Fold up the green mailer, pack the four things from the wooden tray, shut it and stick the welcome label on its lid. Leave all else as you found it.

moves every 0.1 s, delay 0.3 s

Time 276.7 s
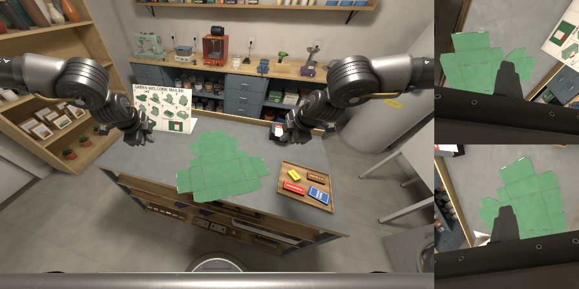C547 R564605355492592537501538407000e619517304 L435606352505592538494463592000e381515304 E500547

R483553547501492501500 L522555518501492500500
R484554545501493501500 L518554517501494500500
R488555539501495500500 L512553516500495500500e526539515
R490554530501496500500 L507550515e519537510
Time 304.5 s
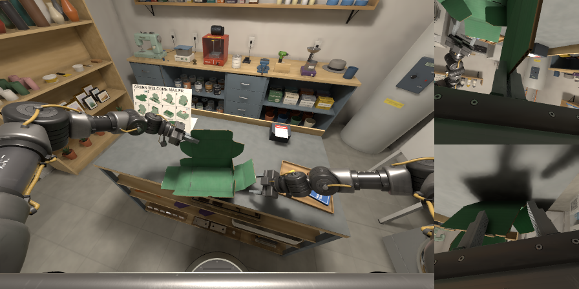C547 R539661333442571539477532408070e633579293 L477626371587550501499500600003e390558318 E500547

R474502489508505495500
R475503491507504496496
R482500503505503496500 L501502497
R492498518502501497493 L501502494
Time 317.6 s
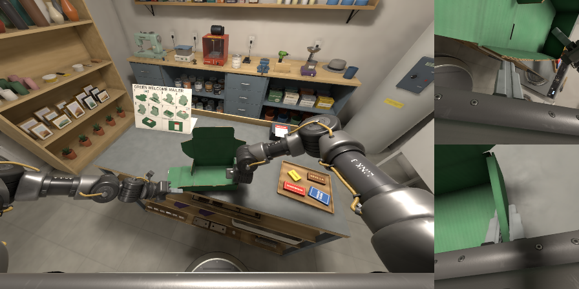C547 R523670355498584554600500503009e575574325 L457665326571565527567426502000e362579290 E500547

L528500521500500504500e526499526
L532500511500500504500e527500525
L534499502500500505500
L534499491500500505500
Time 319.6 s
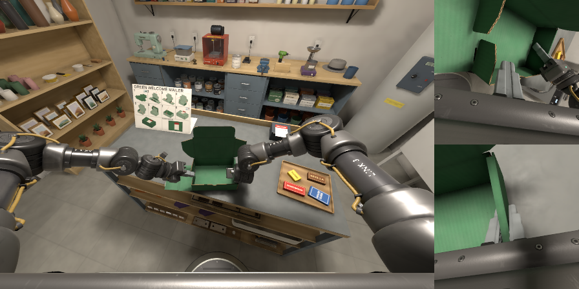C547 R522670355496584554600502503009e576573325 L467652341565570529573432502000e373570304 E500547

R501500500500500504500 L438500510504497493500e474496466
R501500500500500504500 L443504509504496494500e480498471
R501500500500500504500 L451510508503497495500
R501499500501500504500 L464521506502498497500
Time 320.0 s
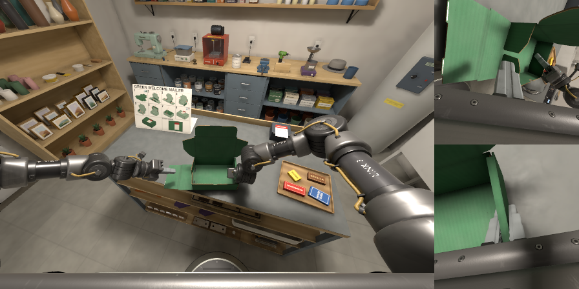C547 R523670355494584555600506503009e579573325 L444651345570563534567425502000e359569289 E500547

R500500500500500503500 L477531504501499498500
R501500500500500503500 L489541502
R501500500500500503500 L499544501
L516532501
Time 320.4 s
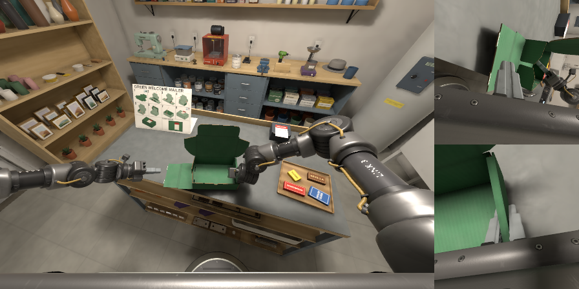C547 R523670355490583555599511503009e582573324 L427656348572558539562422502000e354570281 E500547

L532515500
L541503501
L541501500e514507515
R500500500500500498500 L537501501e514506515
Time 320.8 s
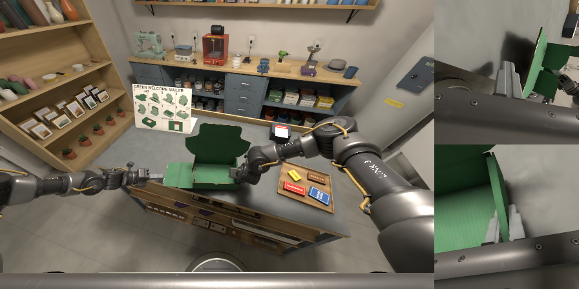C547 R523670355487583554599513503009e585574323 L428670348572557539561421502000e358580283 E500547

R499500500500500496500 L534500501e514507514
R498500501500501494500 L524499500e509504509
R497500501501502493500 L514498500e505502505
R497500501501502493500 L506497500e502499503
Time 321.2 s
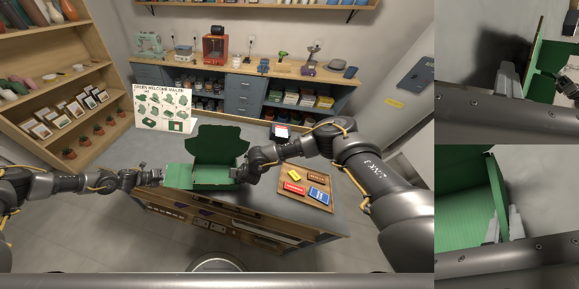C547 R523670355488583554599512504009e584573324 L443671349572557539562421502000e363583289 E500547

R497500501501502494500 L505496500
R498500501501502496500 L508490500
L512483500500499499517
L516478500501500496500
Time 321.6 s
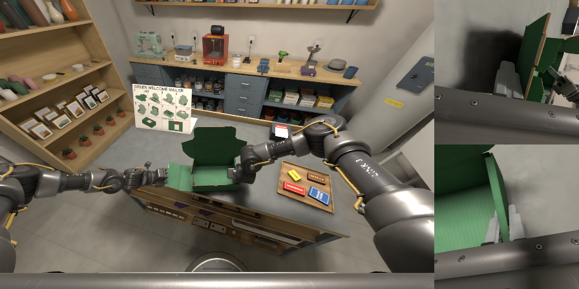C547 R523670355496584554600503504009e578573325 L448670349572557539562421502000e366584291 E500547

R500500500500501500500 L518477500501500494540
L519479501501500496532
L520481501500500499519
L521483501500500504500
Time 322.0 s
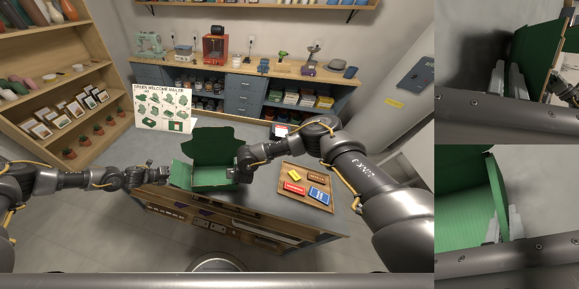C547 R522670355497584555600501504009e575574325 L452664349573555540560420502017e365582292 E500547

L521486500499500509500
L521491500499500513500
L521496500499500516500e522482528
L521501500500501517500
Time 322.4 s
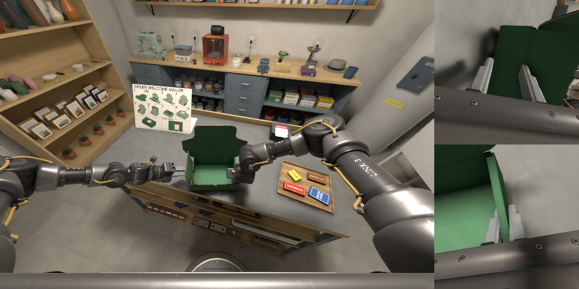C547 R523670355496584554600502503009e577573325 L460658349573556540560420502043e366581294 E500547

L522505500500501518500
L518511501501500520500
L512516502502498523495
L505519503504497527500
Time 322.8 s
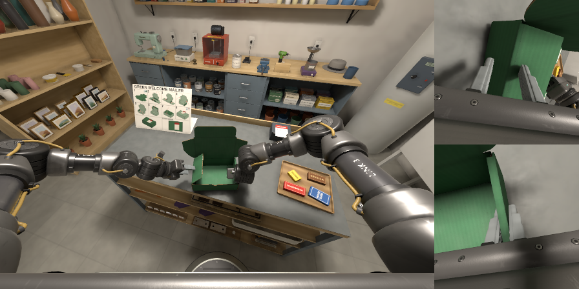C547 R523670355498584554600500503009e576574325 L467656349560570539575434502042e373575303 E500547

L500521504506497530493e564492534
L499522506507497532500e573496533
L498523507508498532494e579502528
L495521508507499532500e583507520
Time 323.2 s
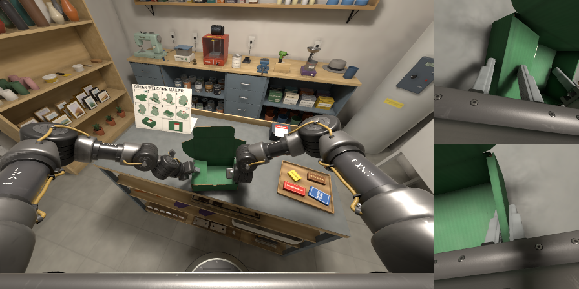C547 R523670355500585553600499502009e575574325 L470661350535583543591460503034e388571314 E500547

L493519507506499530500
L493512505504499521500
hold
hold
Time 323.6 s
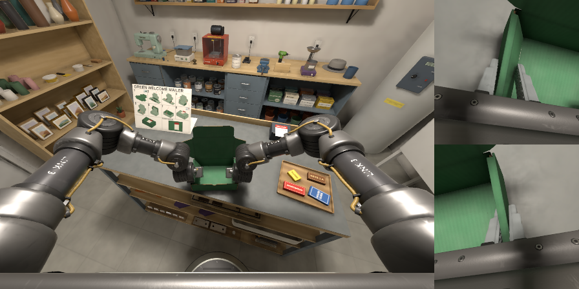C547 R522670355499585553600500502009e574573325 L469667352500585552600498502028e415570325 E500547

hold
hold
L494504500499499502490
R500499500 L493504500
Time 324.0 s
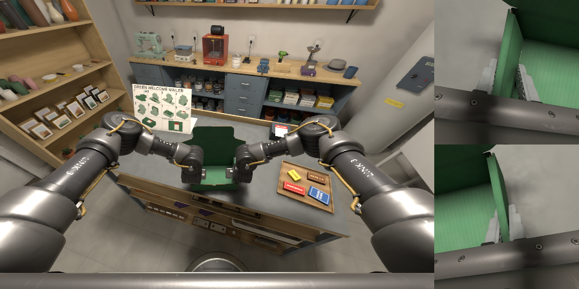C547 R522670355499584554600500502009e574574326 L469668353490583555599510502031e428572326 E500547

L492504500
L492504500499499502490
L494504501499499497490
L496504501500499492490
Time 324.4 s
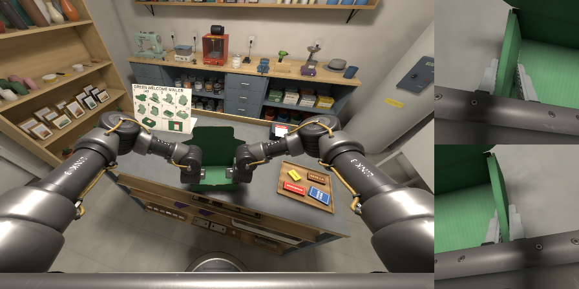C547 R522670355499585553600500502009e574574325 L468668353491583555600509502027e426572326 E500547

L497503501500499493490
L497503501500499497491
L498503501499499501493
L498503501499499502493
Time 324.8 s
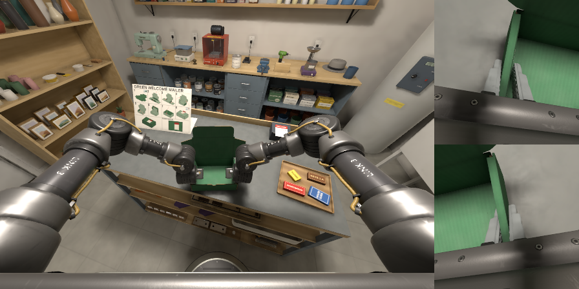C547 R522670355499584554600500502009e574574325 L468668353499584555600500502016e420571326 E500547

L498503500499499502494
L499503500500499501495
L499503500500499501495
L499503500500500500495
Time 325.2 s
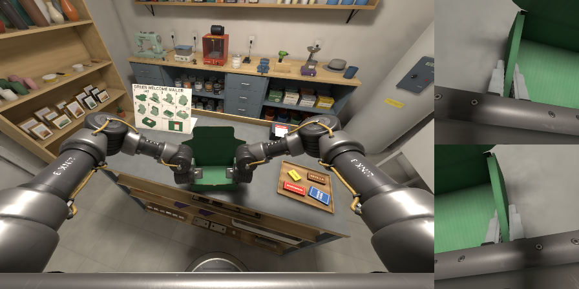C547 R522670355499585553600500502009e574574325 L467668353499584555600499502010e418571325 E500547

hold
hold
hold
L499507500499499500505
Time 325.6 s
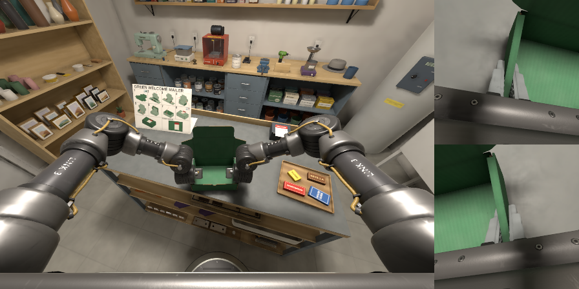C547 R523670355499584554600500502009e574574325 L467668353499584555600500502009e418571325 E500547

L499511500
L499515500
L499517500500499500505
L499520500
L499519500
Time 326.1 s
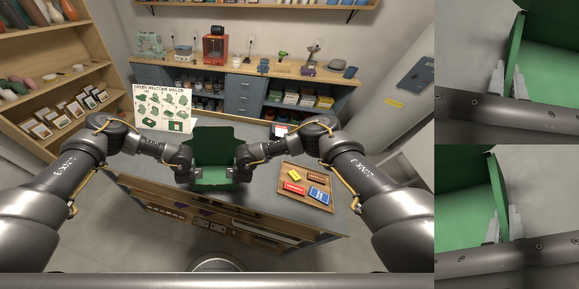C547 R523670355499585553600499502009e574574326 L467669353499584554600500502010e418572325 E500547

L498518500
hold
hold
hold
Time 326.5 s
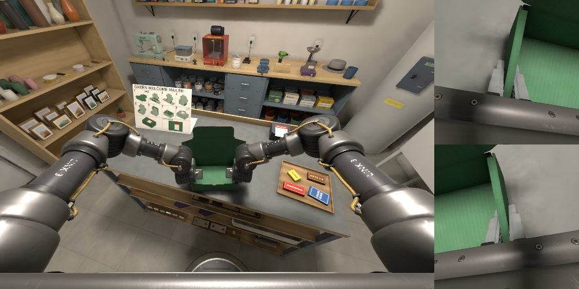C547 R523670355500585553600499502009e574574326 L468671354499585553600500502010e418573325 E500547

hold
L498506501504499500490
R498499503 L498498503
R498500512 L498496513
R499499523501500500500 L499497525e503492502
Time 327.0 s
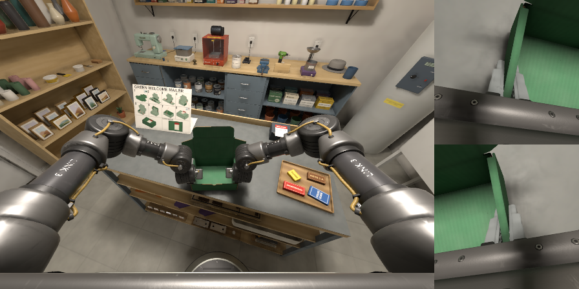C547 R523670355500585553600499502009e574574326 L467672354499586552600500502009e418573326 E500547

R499500533 L499498535501500500500e503492502
R499500539 L499499541
R499500542e490495502 L499500544
R499500541e488496502 L499500543
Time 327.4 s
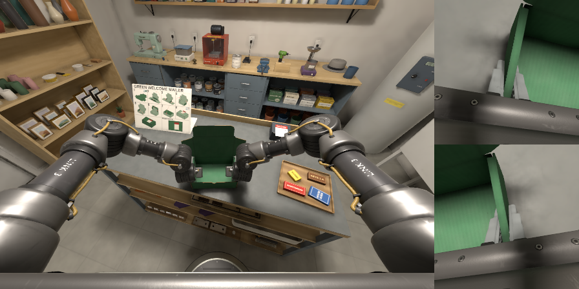C547 R522670359499583555600500502009e574573325 L467670357499584554600500502009e418572325 E500547

R499500537 L499499538501500500500
R499500529500501500519 L499499531501500500519
R500500517 L500499518
R500500507 L500500508
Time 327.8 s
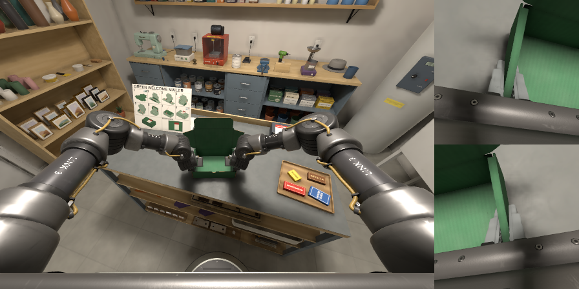C547 R522670374499584555600500502009e571572326 L467671372499584554600500502009e420570325 E500547

hold
R500497498 L499498498
R500482488 L500483488
R501466479499500500500 L500466478
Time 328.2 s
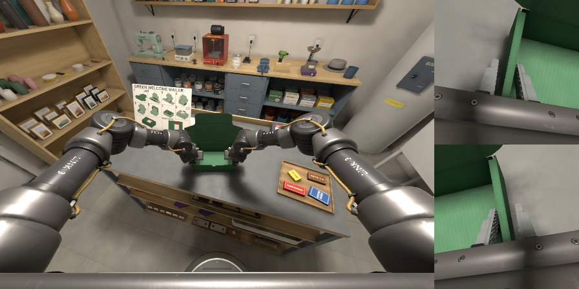C547 R522670382499584555600500501028e569572326 L467670381500584554600500501028e422571326 E500547

R504462478495499500500 L497460476496500500500
R508468482490499500500 L493465480492500500500e487470501
R510476488487500499500 L491471487489500500500e490470501
R513479490487499499505 L490473490488501500500
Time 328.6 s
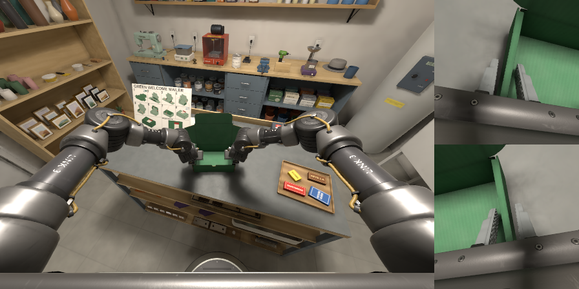C547 R522664378499584554600500501028e571568326 L467665377500584554600500501028e419567325 E500547

R527483485488495499500 L487469492487506502500
R543485478491490500512 L482463493488512503503
R557492471494486500500e565482484 L480462496492521504500
R565498468497484500507 L479465501496527505504
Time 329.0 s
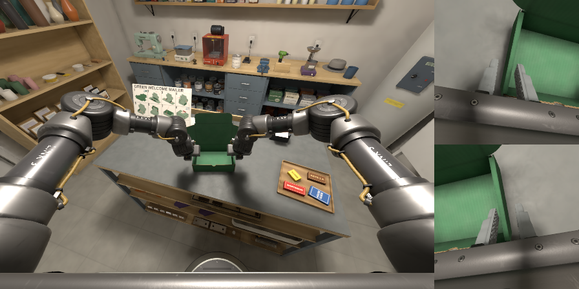C547 R525653373499590543600500503028e576558327 L464652371500589545600500501028e415555326 E500547

R567500468499483500500 L478470506498531506500
R568503468500483500506 L476472508499532505500
R567502469500482500500 L477472509499532505500
R568501469500482500507 L479471509499532505504
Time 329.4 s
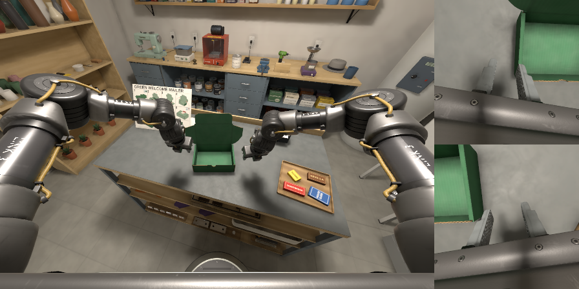C547 R544650363494594534598500518047e597553322 L457640370504594534597504477032e405544324 E500547

R566500468500482500500 L485474510499532505500
R567501468500482500507e557505439 L490478514500531505500e496489495
R568502468500482500500 L499483521500532505500e514487502
R568502469500482500506 L506488526499531505500
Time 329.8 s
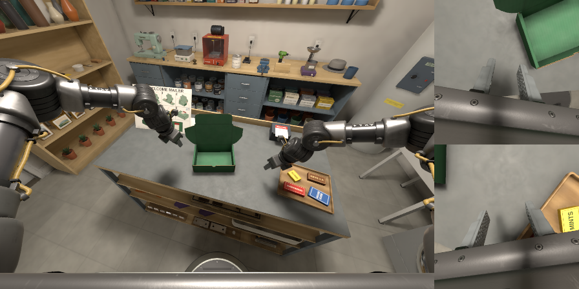C547 R569651351486594532591500540060e626552305 L449630373511595529579509440036e397535319 E500547

R568501469500482500500e535504439 L515491532499531505500
R568502469500482500507e528506442 L520496534499531505500e545509516
R567502468500482499500 L522498536500531505500e553515517
R563501470500483499500 L522498534500529505500e557518515
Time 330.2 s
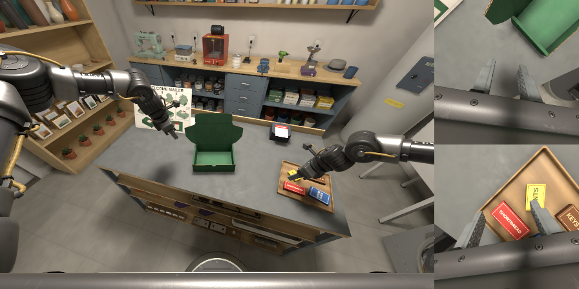C547 R595651339479594528580500560073e646553282 L447622380516596523548513413036e401529319 E500547

R541501480500489500500 L514498523501519503500e541513509
R520500491499495500500 L507499511
hold
L497501500500500500500
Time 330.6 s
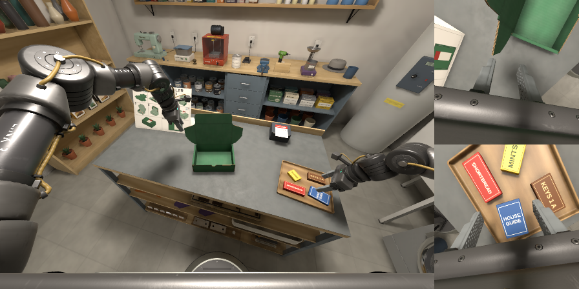C547 R619651328474594523564499577080e654554261 L454620393517597515510513401036e419534325 E500547

hold
L500500500
hold
hold
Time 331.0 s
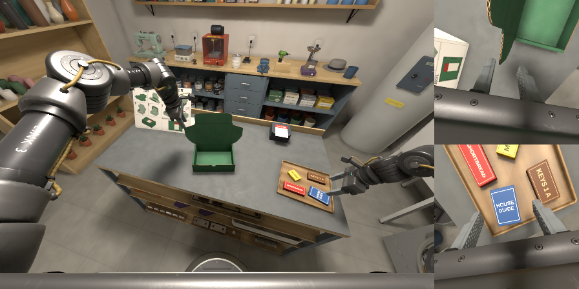C547 R625651325472594521560500580080e655554258 L456620395517597514502514401036e425535326 E500547

R497518498500499500497
R495534497500499500496
R495545496
R497542498
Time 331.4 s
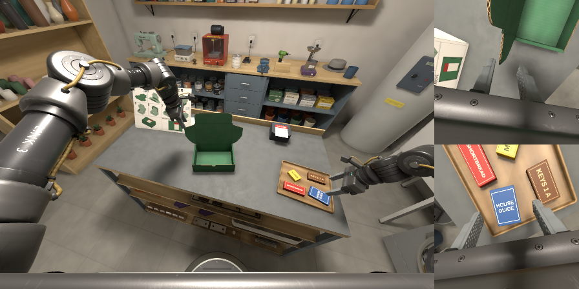C547 R624651325473594521560500580080e655554259 L456620395517598514502514401036e425535326 E500547

R499535499
R500527499
R500515500
hold
